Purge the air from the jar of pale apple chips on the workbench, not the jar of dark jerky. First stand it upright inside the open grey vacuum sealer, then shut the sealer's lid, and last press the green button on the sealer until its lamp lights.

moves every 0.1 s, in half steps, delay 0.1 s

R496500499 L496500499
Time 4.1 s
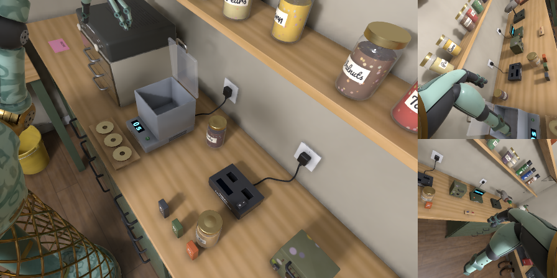C550 R438579249500600500599500486081t513490603i518589604m503590605e393572281 L445579401500600500401500514081t513510603i518411604m503411605e405572372

L499500497
L510504495502500501500
L530512495504500500500
L552522493507500498500e521508491
L574534486509502499500e526510489
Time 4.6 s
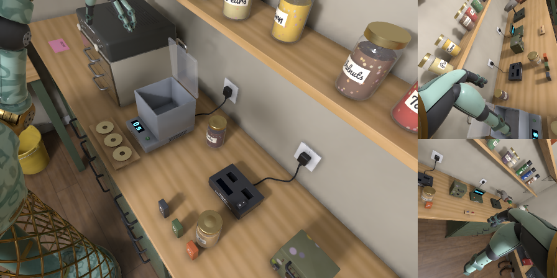C550 R438578249500600500599500486081t513490603i518589604m503590605e393572281 L449580400500600501401500514081t513510603i518411604m503411605e407573372

R497502497 L590544477511502500500e536516484
L604556470513502499500e542522480
L616568457512506496500e545528479
L621582442511508494500e548532476
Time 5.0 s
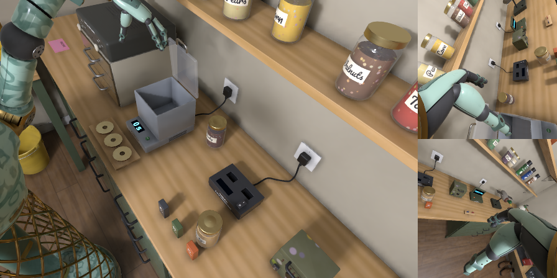C550 R438579249500600500599500486081t513490603i518589604m503590605e393572281 L469590396499600510401498515081t513510603i518411604m503411605e414576369

L621598427510510491500e548536471
L614610412506512490500e546542471
L603616396503512488500e546546471
L587620382497514486500e542550469
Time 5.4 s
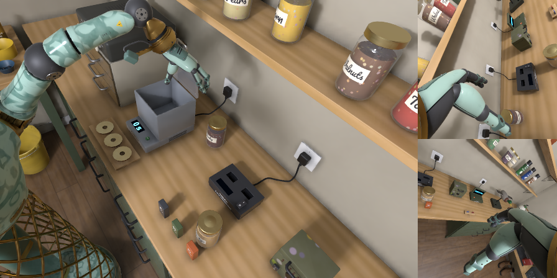C550 R438579249500600500599500486081t513490603i518589604m503590605e393572281 L497611381504599516402501522081t513510603i518411604m503410605e424584363

L569620374492516486500e539552472
L549614371488514487500e534552475
L531604372484512487500e528550477
L515592379481512488500e523550479
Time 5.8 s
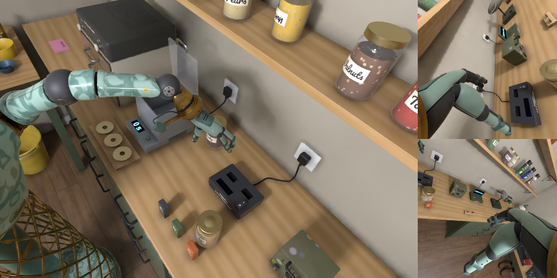C550 R438579248500600500599500486081t513490603i518589604m503590605e393572281 L514638354514598511406510532081t513510603i518411604m503410605e431594356

L502576391481510488500e520546482
L493560407482506491500e515540484
L490544427483504493500e513534488
L490530449486504497500
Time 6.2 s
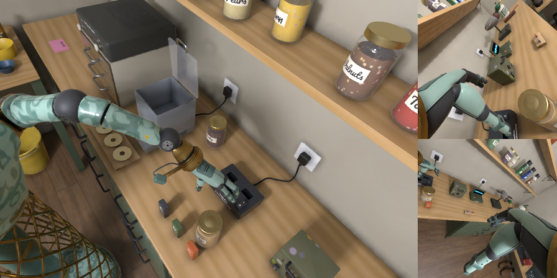C550 R438579248500600500599500486081t513490603i518589604m503590605e392572281 L517655329522597497409522536081t513510603i518411604m503410605e434601351

L491516473493502497500
L492506493496502499500
hold
hold
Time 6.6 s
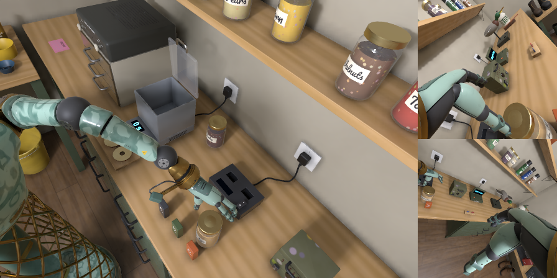C550 R438579248500600500599500486081t513490603i518589604m503590605e393572281 L516659321524597491410526536081t513510603i518411604m503410605e435604350

hold
hold
hold
L491498505
hold
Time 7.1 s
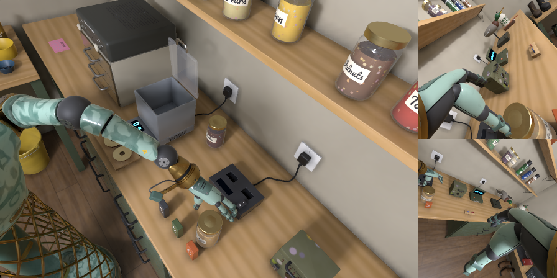C550 R438579248500600500599500486081t513490603i518589604m503590605e393572281 L516659321524597490410526536081t513510603i518411604m503410605e435604350

L491500505
hold
hold
L497518503
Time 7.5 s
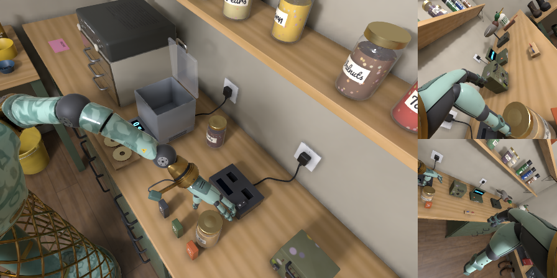C550 R438579248500600500599500486081t513490603i518589604m503590605e393572281 L515659322524597490410526536081t513510603i518411604m503410605e435603351

L496542505
L495564507
L495578507t500497501i500503501m500504500
L497574507t500493502i500505501m500503500
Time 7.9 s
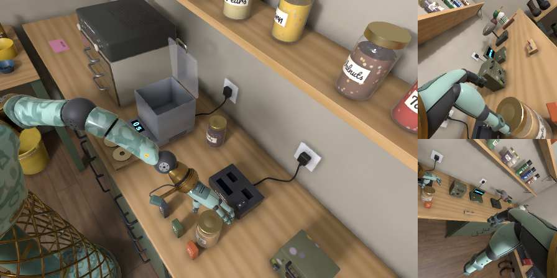C550 R438579248500600500599500486081t513490603i518589604m503590605e393572281 L515668322524597490410526536081t513510603i518411604m503410605e437608352

L496564505t500497501i500503501m500503500
L494550504t500491502i500506501m500503500
L492534503t500501500i500499500m500501500
L492518503
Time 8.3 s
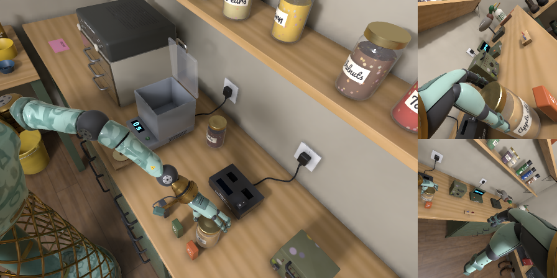C550 R438579248500600500599500486081t513490603i518589604m503590605e393572281 L516682322524597490410526536079t513506605i518416606m503414605e440618354

hold
Lt500501500
L495502502i500499500m500504500
Li500499500m500505500
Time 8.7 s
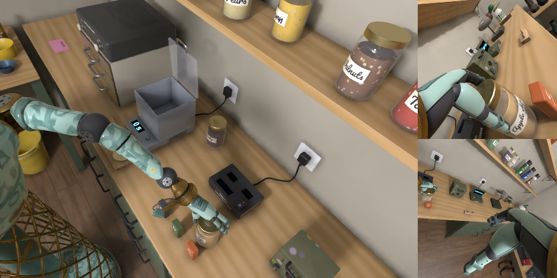C550 R438579248500600500599500486081t513490603i518589604m503590605e393572281 L516684323524597490411526536081t512508604i518412605m503415605e441620354

Lt501500500m500505500
Lm500505500
Lm500505500
Lm500505500
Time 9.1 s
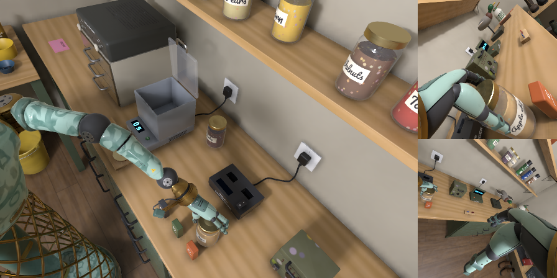C550 R438579248500600500599500486081t513490603i518589604m503590605e393572281 L516685322524597490410526536081t513509604i518411604m504420605e441621354

Lm500505500
Lm500505500
Lt500491502i500506502m500502500
Lt500478503i500514503m500505499
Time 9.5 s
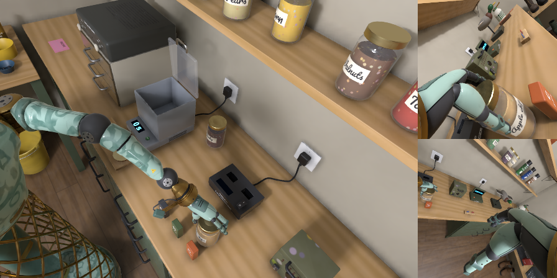C550 R438579248500600500599500486081t513490603i518589604m503590605e392572281 L516685322524597490410526536079t513509604i518411604m504425605e441620354

Lt501467502i499521504m500509499
Lt501464500i499520502m500512498
Lm500514498
hold
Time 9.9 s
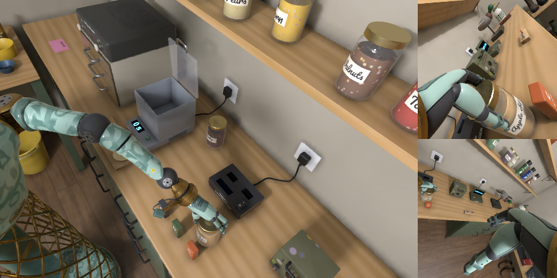C550 R438579248500600500599500486081t513490603i518589604m503590605e392572281 L516684322524597490410526536071t513505605i518418606m503425605e441620354

Li499514501
hold
hold
L490482509500498500500
L490462515500496500500
